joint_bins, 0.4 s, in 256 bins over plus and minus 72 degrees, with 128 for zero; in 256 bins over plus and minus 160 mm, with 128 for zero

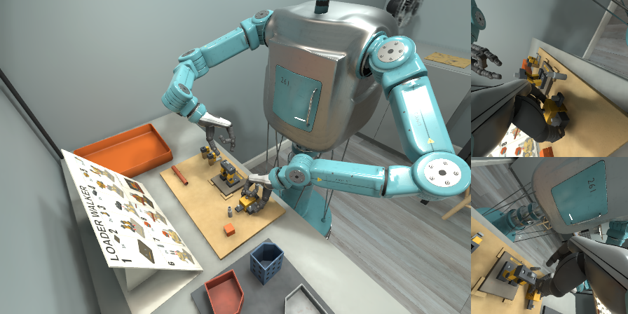R joints 77 22 -75 82 114 -84 -115, 429 -16 963, 11 41 -91, -95 30 2, 20, tips 15 22 124, 15 72 126, 7 44 72. L joints 50 53 -77 115 45 -34 -31, 441 130 840, 50 1 -86, -2 100 0, 30, tips 15 -16 124, 15 -78 125, 7 -43 68. Torso joints 324. Base. Camera 736 489 1465, -42 -61 -67, -80 60 -4

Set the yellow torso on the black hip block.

131 144 125 151 119 150 182 54 128 128 128 128 127 128 128 128 128 144 132 123 132 157 126 106 40 128 128 128 128 128 128 128 128 125 128 128 128 128
